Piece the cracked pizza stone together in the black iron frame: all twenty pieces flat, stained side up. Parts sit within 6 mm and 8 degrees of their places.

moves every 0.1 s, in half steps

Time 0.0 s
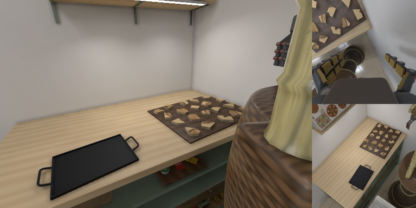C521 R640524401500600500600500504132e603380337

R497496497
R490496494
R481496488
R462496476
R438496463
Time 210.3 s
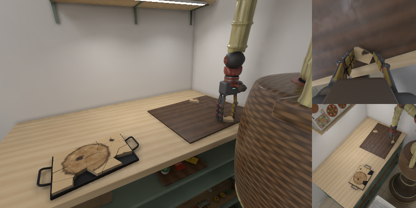C521 R588587425500600501597500523064e590417398

Re495500514
hold
hold
R501486498
R497472495500498500500
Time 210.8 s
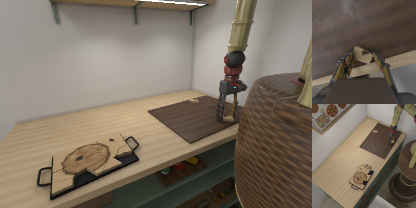C521 R588585425500600501597500523064e590416398

R478460485500496500500
R454458472500494500500
R424468456500490500500
R400482443500484500500
R391492437500482500500
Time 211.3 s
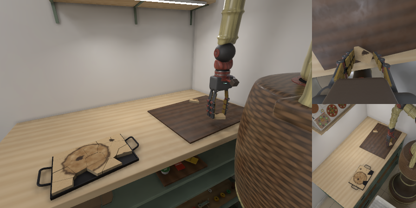C521 R573578416500600501595499531064e578408390

R391496437498482500500
R391496437499482502500
R393496437499482502500
R392496435499482502500
R391498437499482502500
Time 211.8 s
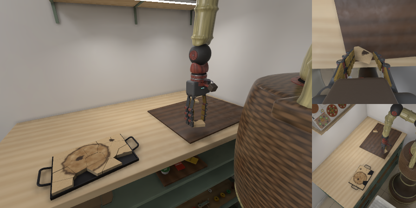C521 R540578398501600501588499548064e555407379

R391498437499482502500
R391498437499482502500
R391496437499482502500
R391496437499482502500
R392498435499482502500
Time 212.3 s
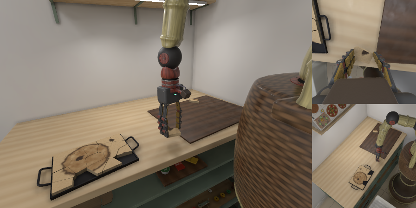C521 R510578381501600502579498562064e535408363

R391498437499482502500
R396496440499482502500
R400496443497482503500
R410498449497482503500
R420498455499482502500
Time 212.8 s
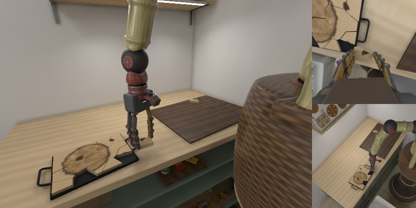C521 R483578366501600501567499574064e522412350

R434502462499482502500
R445506468499484502500
R459510475499488502500
R474514484500492502500
R488514491500496502500
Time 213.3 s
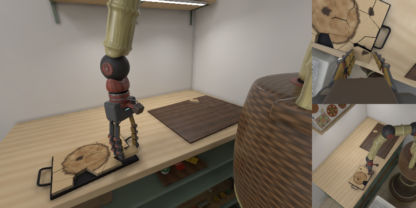C521 R471582359500600501558499582064e514417344

R497510497
hold
hold
hold
hold
hold
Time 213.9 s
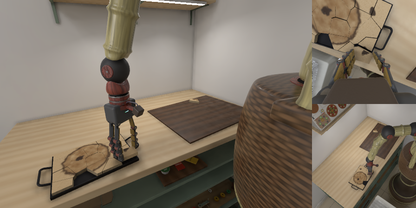C521 R470583359499600501558500582064e514419344

R501500498500498500500
R503504497
R503508497
R501506498
R494504501
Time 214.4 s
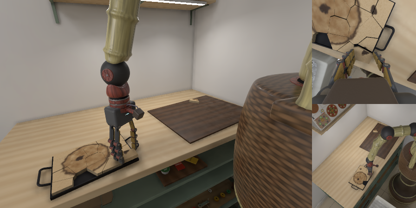C521 R470585359499600501557500582064e513420344

R490502502
R494502499
R500502498
hold
R502498500
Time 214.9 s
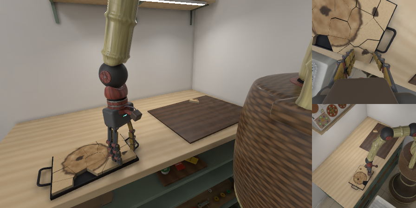C521 R468586359499600500557500582064e511422345

hold
hold
R502498500500500500510
R502498500500500500505
hold
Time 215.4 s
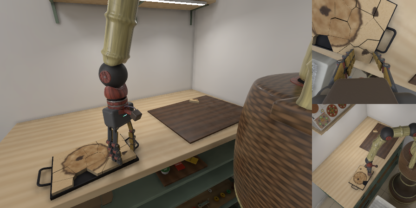C521 R468586359500600500557500582064e511422345

hold
hold
hold
R503490497
R503478497
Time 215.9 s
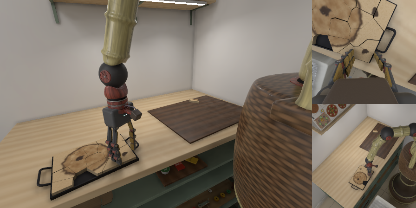C521 R468586359499600500557500582069e512422345

R511466512
R529460534
R548464563500500500487
R565476585
R575488600500498498500
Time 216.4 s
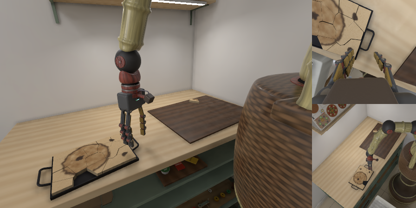C521 R478578372499600500557500582069e520414352

R577494603
R577498601502498500500
R577498601
R577496601
R577496601501498498500
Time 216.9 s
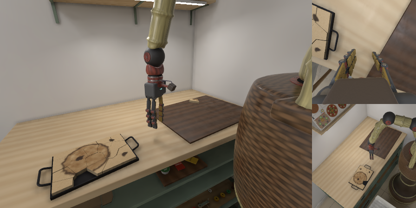C521 R500578403499600499555501583056e533413371

R577498603
R575498604504498499500
R577498603504498499500
R577496603
R575496604501498498500
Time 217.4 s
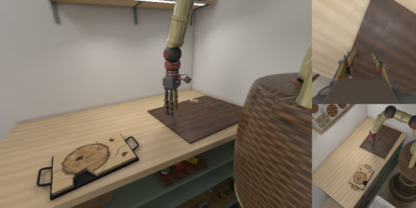C521 R521578431499600500554501584056e547416388

R575498604501496498500
R575498604
R577498603
R577498603502498500500
R576496606
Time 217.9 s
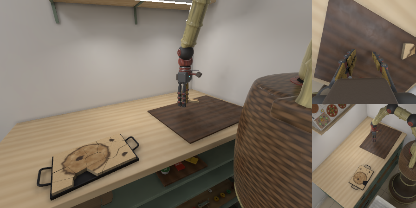C521 R541578460499600500552501585056e561422402

R575496602502498500500
R572496596
R566496587
R557498579503498497500
R551498568
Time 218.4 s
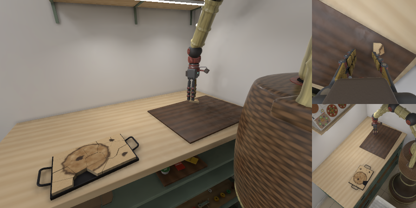C521 R559578484500600500551500586056e573431413

R544500557502498500500
R535504545
R527510535502498500500
R517512521
R508510508
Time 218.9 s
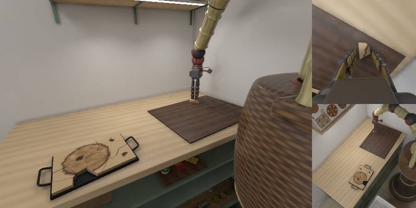C521 R566581495500600500549500587056e578439418

R502504501
hold
hold
hold
R501506498
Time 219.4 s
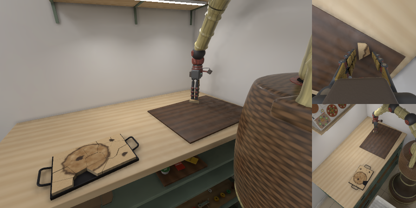C521 R566582495500600501549499587056e578439418

R503516497
R503520497
R502516500500500500482
R502508500
R501502498
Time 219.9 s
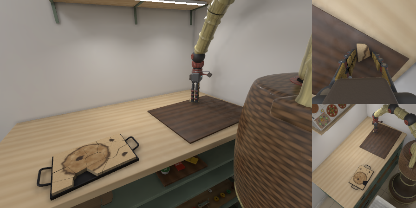C521 R566587495500600500549500587056e578443420

hold
hold
hold
hold
hold
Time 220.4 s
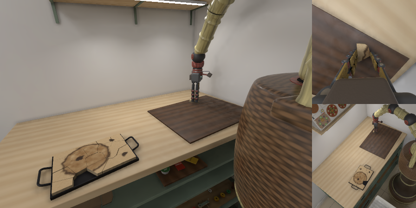C521 R566587495500600500549500587045e578443420

hold
R501484498
R499472494
R484460477500498500500
R466456452500494500500
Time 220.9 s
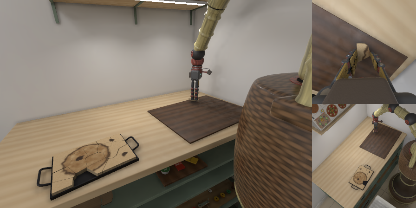C521 R564581492500600501548499587045e577438418

R443466425500488500500
R424480405500482500500
R418492396498480500500
R419494398498480500500
R421498397498482500500
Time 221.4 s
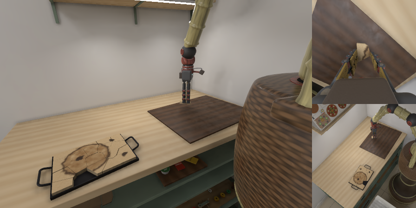C521 R545578469500600501535499594045e565425406

R420498395498482500500
R420496395498480500500
R421496397499480502500
R420498395499480502500
R420496395498480500500
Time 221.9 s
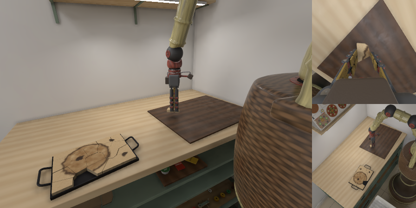C521 R521578438500600501516499599045e550418393

R420496395498480500500
R419496398499480502500
R420498395499480502500
R420496395498480500500
R420496395498482500500
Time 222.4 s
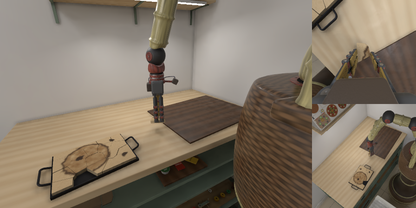C521 R498578410501600502497498600045e535415376

R419496398499482502500
R419498398499480502500
R418496396498480500500
R418496396498480500500
R418496396497480503500
